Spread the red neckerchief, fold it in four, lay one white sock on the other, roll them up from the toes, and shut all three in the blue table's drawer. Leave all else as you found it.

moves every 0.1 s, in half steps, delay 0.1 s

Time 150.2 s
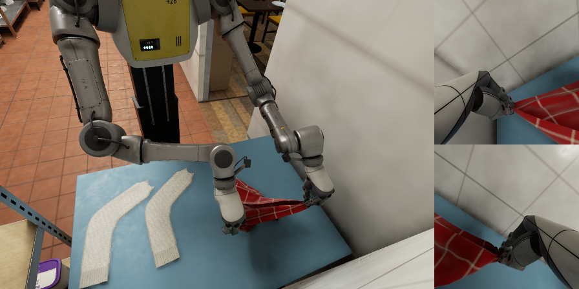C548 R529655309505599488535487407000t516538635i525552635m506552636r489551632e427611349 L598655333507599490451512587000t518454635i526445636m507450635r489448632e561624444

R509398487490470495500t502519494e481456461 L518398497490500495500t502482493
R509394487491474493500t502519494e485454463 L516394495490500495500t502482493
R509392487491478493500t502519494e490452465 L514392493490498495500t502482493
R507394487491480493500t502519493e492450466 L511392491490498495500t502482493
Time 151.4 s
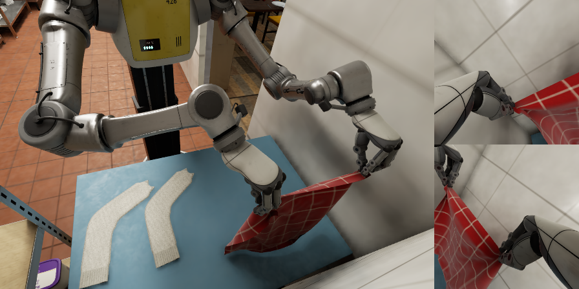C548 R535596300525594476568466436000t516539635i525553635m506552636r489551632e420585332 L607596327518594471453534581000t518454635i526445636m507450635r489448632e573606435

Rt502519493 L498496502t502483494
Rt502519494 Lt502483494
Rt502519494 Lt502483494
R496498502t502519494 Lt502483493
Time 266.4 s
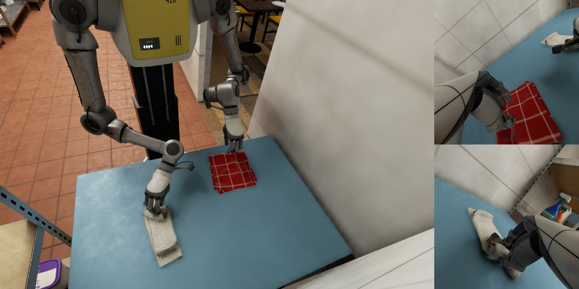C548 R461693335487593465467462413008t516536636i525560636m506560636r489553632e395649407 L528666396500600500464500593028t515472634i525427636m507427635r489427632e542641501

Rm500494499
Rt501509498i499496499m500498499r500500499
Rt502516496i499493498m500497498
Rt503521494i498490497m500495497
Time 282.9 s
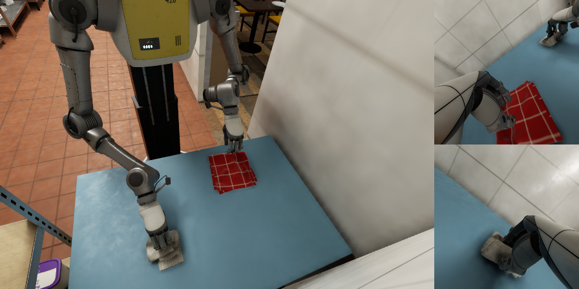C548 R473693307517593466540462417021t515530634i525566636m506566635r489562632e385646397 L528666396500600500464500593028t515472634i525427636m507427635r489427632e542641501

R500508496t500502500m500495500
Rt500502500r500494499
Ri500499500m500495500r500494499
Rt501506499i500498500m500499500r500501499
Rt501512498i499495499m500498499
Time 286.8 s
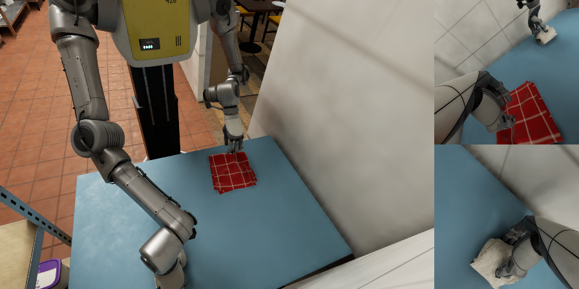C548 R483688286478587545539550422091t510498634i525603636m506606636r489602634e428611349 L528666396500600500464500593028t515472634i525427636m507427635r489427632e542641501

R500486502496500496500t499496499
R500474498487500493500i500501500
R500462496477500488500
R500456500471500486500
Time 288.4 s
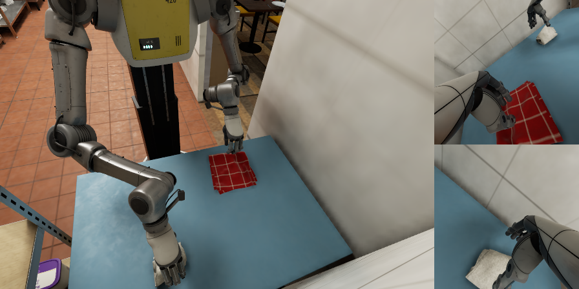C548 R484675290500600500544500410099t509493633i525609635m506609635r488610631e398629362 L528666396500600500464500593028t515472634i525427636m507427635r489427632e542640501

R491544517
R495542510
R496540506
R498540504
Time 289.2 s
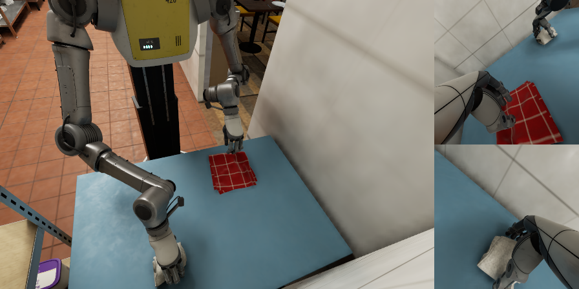C548 R482692292500600501544501410099t509493633i525609635m506609635r488610631e400633367 L528666396500600500464500593028t515472634i525427636m507427635r489427632e542640501

R498514504
hold
hold
hold
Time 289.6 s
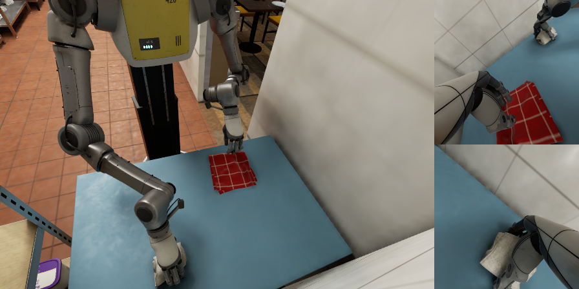C548 R482695292500600500544500410099t509493633i525609635m506609635r488610631e400633368 L528666396500600500464500593028t515472634i525427636m507427635r489427632e542640501

R500498500t501503500i500498500m500497500r500498500
Rt501507500i500494500m500493500r500494500
Rt501509500i500491500m500490500r500491500
Rt502510500i500490500m500489500r500490500
Rt502510500i500490500m500489500r500490500
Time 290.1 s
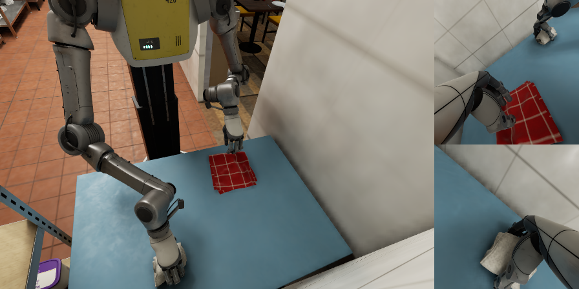C548 R482695292500600500544500410080t511503634i525599636m506599635r489601631e401633368 L528666396500600500464500593028t515472634i525427636m507427635r489427632e542640501

R498498502t502511500i500490500m500489500r500489500
Rt502511501i500489500m500489501r500489500
Rt502511501i500489500m500489501r500489500
Rt502510500i500489500m500489500r500489500
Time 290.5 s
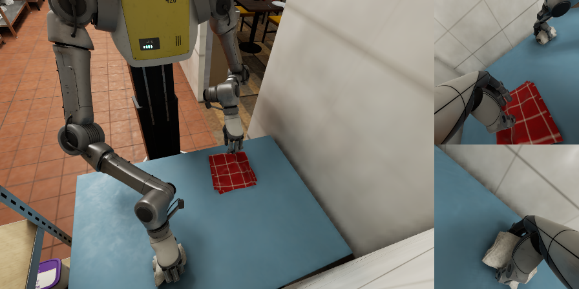C548 R482695292500600500544500410057t513514634i525587636m506587635r489589631e401633368 L528666396500600500464500593028t515472634i525427636m507427635r489427632e542640501

Rt501509500i500489500m500489500r500489500
Rt502509500i500489500m500489500r500489500
Rt502510500i500489500m500489500r500489500
Rt502510500i500494500m500494500r500490500
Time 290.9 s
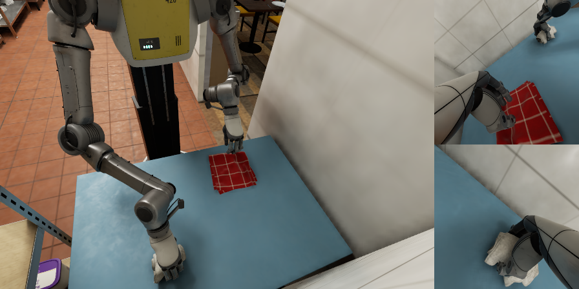C548 R482695292500600500544500410030t514526635i525572636m506572636r489573632e401633368 L528666396500600500464500593028t515472634i525427636m507427635r489427632e542640501

Rt501507500i500494500m500494500r500495500
Rr500496500
Rt501506499
Rt501508498i499495499m500497499r500495500
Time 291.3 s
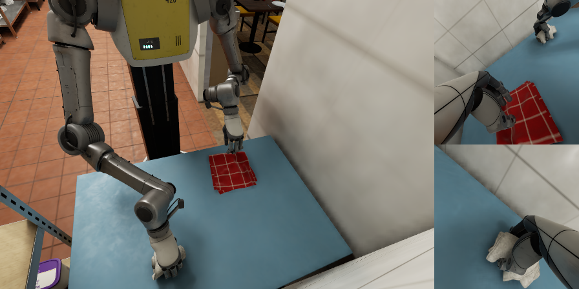C548 R482695292500600500544500410022t515530635i525568636m506568636r489568632e401633368 L528666396500600500464500593028t515472634i525427636m507427635r489427632e542640501

Rt501514496i499492497m500495498r500493500
Rt501515496i499491497
Rt501513497
Rt501511497
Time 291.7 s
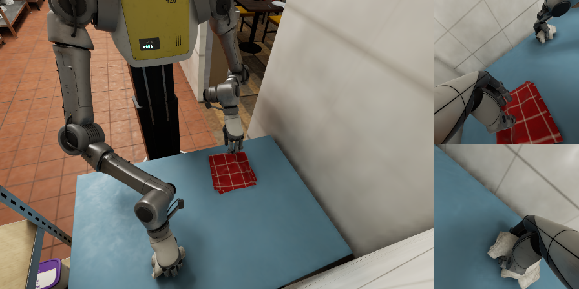C548 R482695292500600500544500410013t516536634i525564635m506565635r489562632e401633368 L528666396500600500464500593028t515472634i525427636m507427635r489427632e542640501

Rt501510497
Rt501509498i499495499r500497499
Rt500507498i499496499
Rt501510497i499494498
Rt501516495i498491497m500495498
R500496502t501517495
R500494502t501516495
R498484502t501516495i499491497
R498458500t501515495
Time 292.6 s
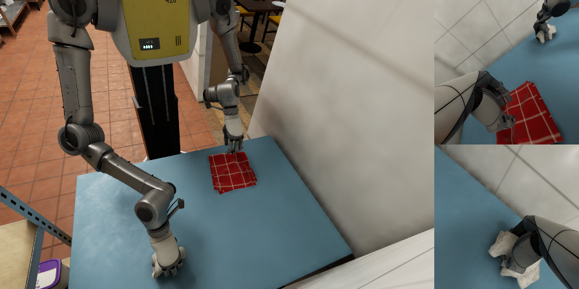C548 R483695292500600500544500410011t516537634i524564635m506564635r488562632e400633367 L528666396500600500464500593028t515472634i525427636m507427635r489427632e542640501

R496432506t501515495e479488483
R494414526t501515495
R488416551t501515495
R483436579502502500500t501515495
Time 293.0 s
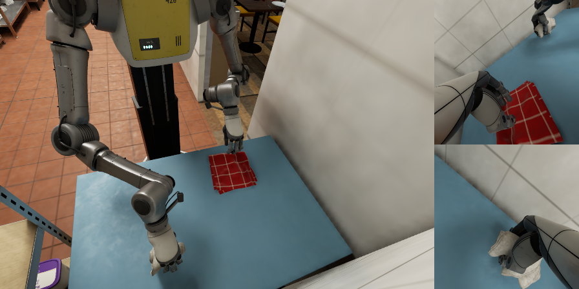C548 R482681295501600500544499410011t516537634i525564635m506564635r488562632e394632367 L528666396500600500464500593028t515472634i525427636m507427635r489427632e542641501

R479456600502504500500t501515495
R478466612t501515495
R480468612500504502500t501515495e469524548
R479472606502504502500t501515495e475520544
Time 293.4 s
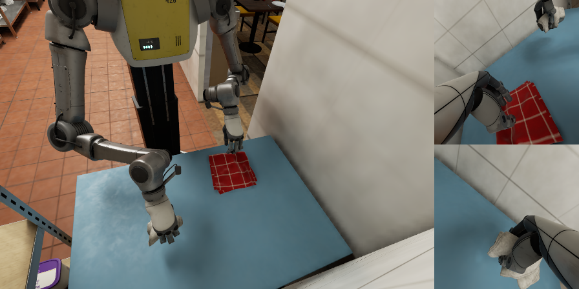C548 R478671315501600499543499410011t516537634i525564635m506564635r488562632e386638377 L528666396500600500464500593028t515472634i525427636m507427635r489427632e542641501

R481474596502504502500t501515495e481518541
R483478579t501515495
R488484559t501515495
R494492532t501515495
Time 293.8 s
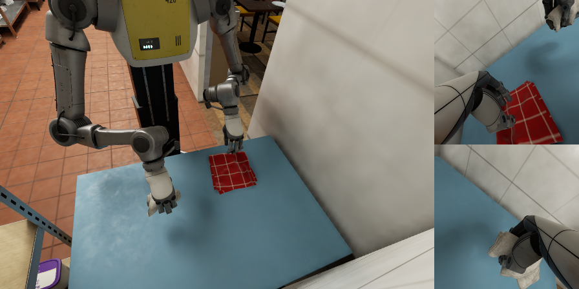C548 R474666333501600499541499409011t516537634i525563635m506564635r488562632e383641384 L528666396500600500464500593028t515472634i525427636m507427635r489427632e542641501

Rt501515495
Rt501515495
Rt501515495
Rt501515495
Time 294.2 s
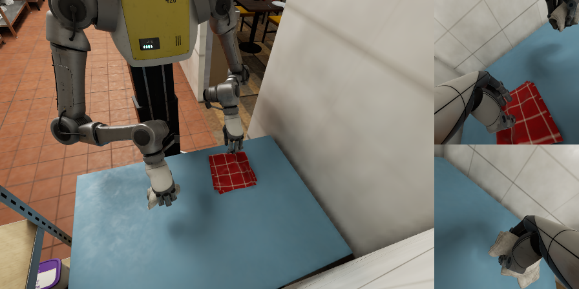C548 R474666335500600500541500409011t516537634i525563635m506564635r488562632e383641385 L528666396500600500464500593028t515472634i525427636m507427635r489427632e542641501

R498498502500502500500t501515495
Rt501515495
Rt501515495 B499500500
Rt501515495 B497500499
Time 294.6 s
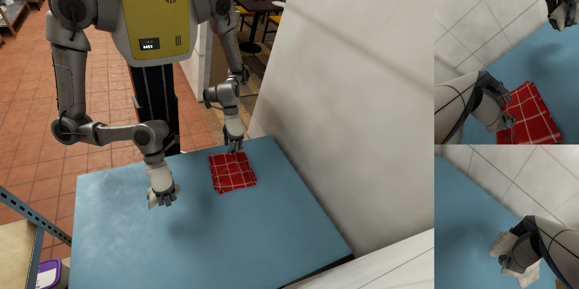C548 R474666335500600500540500408011t516537634i525563635m506564635r488562632e383641385 L528666396500600500464500593028t515472634i525427636m507427635r489427632e542641501

Rt501515495 B495501499
Rt501515495 B493501498
Rt501515495 B492501498
Rt501515495 B491501498
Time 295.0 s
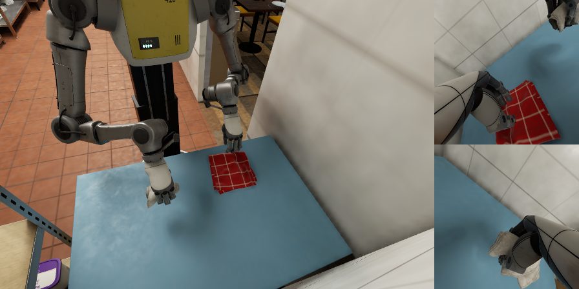C548 R472666338500600500539500408011t516537634i525563635m506564635r488562632e382641388 L527666399500600500465500594028t515472634i525427636m507427635r489427632e541641503

Rt501515495 B491502498
Rt501515495 B490502498
Rt501515495 B490502497
Rt501515495 B489502497
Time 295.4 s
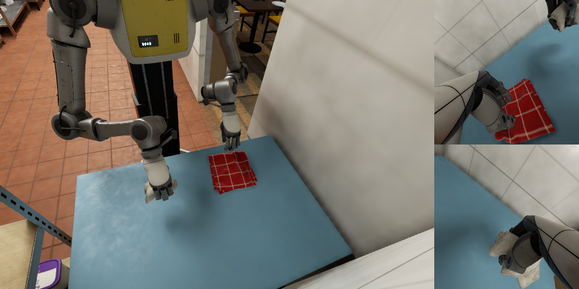C548 R470666341500600500539500408011t516537634i525563635m506564635r488562632e380641392 L525666401500600500465500594028t515472634i525427636m507427635r489427632e540641506

Rt501515495 B489502497
Rt501515495 B490501498
Rt501515495 B491501498
Rt501515495 B492501498
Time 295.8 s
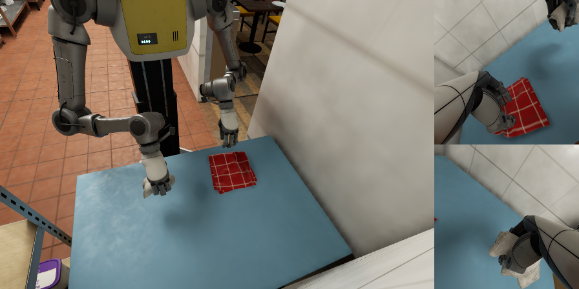C548 R467666346500600500538500408011t516537634i525563635m506564635r488562632e378641397 L523666405500600500466500594028t515472634i525427636m507427635r489427632e539641510

Rt501515495 B493501498
Rt501515495 B494501499
Rt501515495 B495501499
Rt501515495
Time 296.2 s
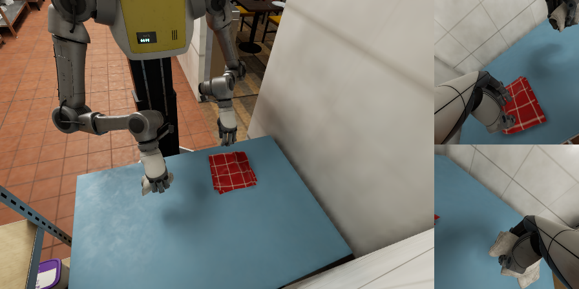C548 R466666347500600500538500407011t516537634i525563635m506564635r488562632e377641399 L522666407500600500466500594028t515472634i525427636m507427635r489427632e538641512

Rt501515495
Rt501515495 B499500500
Rt501515495 B497500499
Rt501515495 B496501499
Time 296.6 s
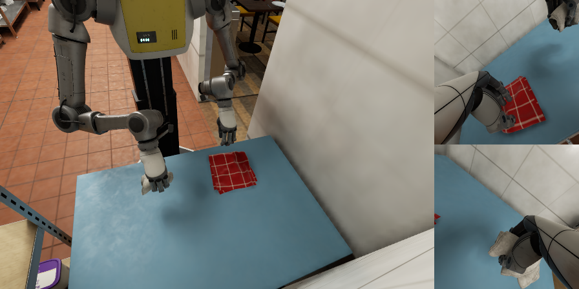C548 R466666348500600500538500407011t516537634i525563635m506564635r488562632e376641400 L522666407500600500467500594028t515472634i525427636m507427635r489427632e538641512

Rt501515495 B494501499
Rt501515495 B493501498
Rt501515495 B492501498
Rt501515495 B491502498
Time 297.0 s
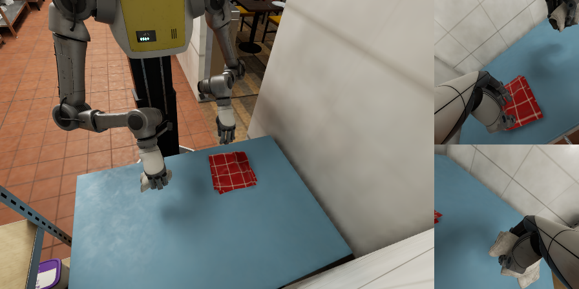C548 R464666351500600500537500407011t516537634i525563635m506564635r488562632e375641403 L520666410500600500467500594028t515472634i525427636m507427635r489427632e537641514

Rt501515495 B490502498
Rt501515495 B489502497
Rt501515495 B489501497
Rt501515495 B489501497
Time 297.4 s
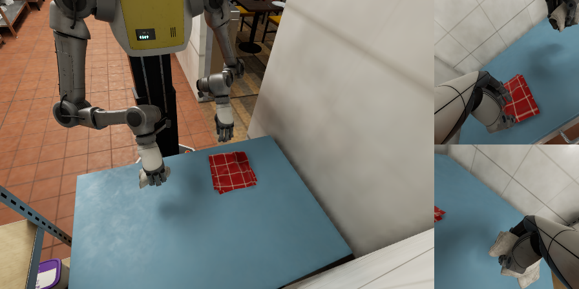C548 R462666355500600500536500407011t516537634i525563635m506564635r488562632e373641408 L519666413500600500468500595028t515472634i525427636m507427635r489427632e536641518

Rt501515495 B490501498
Rt501515495 B491502498
Rt501515495 B491502498
Rt501515495 B492501498
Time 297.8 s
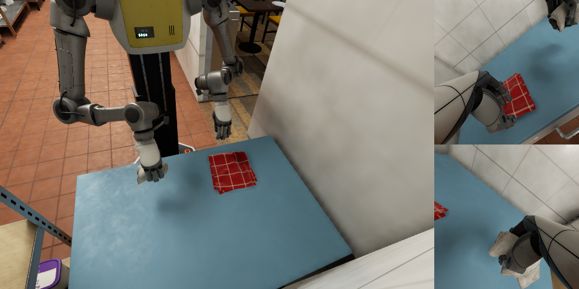C548 R460666358500600500536500407011t516537634i525563635m506564635r488562632e371641412 L517666416500600500468500595028t515472634i525427636m507427635r489427632e535641521

Rt501515495 B493501498
Rt501515495 B495501499
Rt501515495 B497501499
Rt501515495
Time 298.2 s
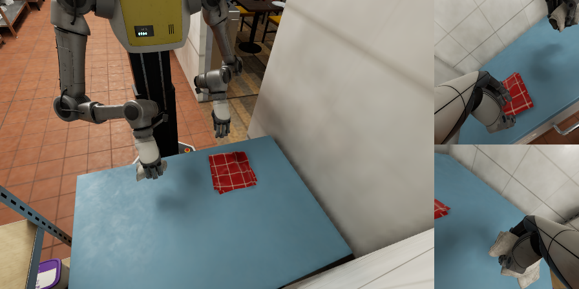C548 R458666360500600500536500407011t516537634i525563635m506564635r488562632e370641414 L516666418500600500469500595028t515472634i525427636m507427635r489427632e535641523

Rt501515495 B499500500
Rt501515495 B498500500
Rt501515495 B496500499
Rt501515495 B495501498
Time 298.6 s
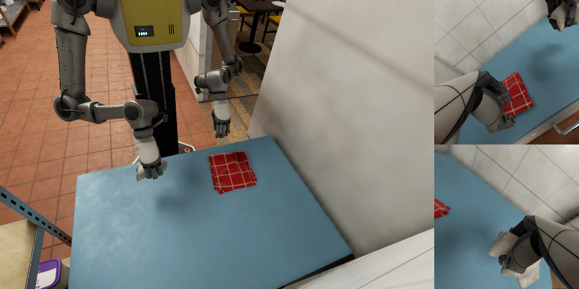C548 R458666361500600500535500406011t516537634i525563635m506564635r488562632e370641415 L516666419500600500469500595028t515472634i525427636m507427635r489427632e534641523

Rt501515495 B494501498
Rt501515495 B492501498
Rt501515495 B491501498
Rt501515495 B490502498
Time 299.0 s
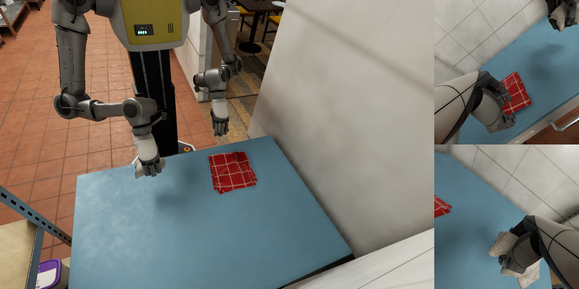C548 R456666364500600500535500406011t516537634i525563635m506564635r488562632e368641418 L514666421500600500469500595028t515472634i525427636m507427635r489427632e533641526

Rt501515495 B490502498
Rt501515495 B489502498
Rt501515495 B490502497
Rt501515495 B490501497
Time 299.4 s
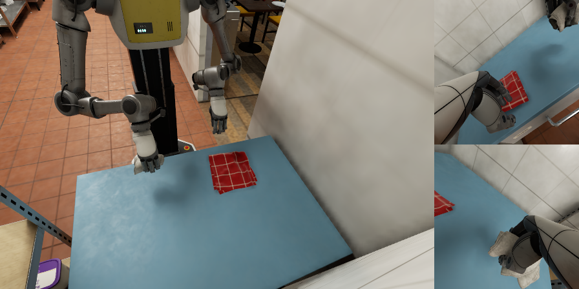C548 R454666368500600500534500406011t516537634i525563635m506564635r488562632e367641423 L513666425500600500470500595028t515472634i525427636m507427635r489427632e533641529

Rt501515495 B490501498
Rt501515495 B491501498
Rt501515495 B492502498
Rt501515495 B493501498
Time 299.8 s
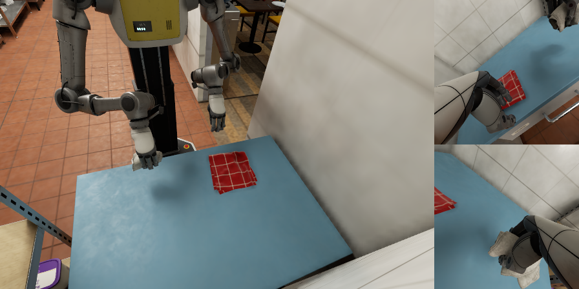C548 R452666371500600500534500406011t516537634i525563635m506564635r488562632e365641427 L511666428500600500471500596028t515472634i525427636m507427635r489427632e532641532

Rt501515495 B495501499
Rt501515495 B497500499
Rt501515495
Rt501515495 B499500500
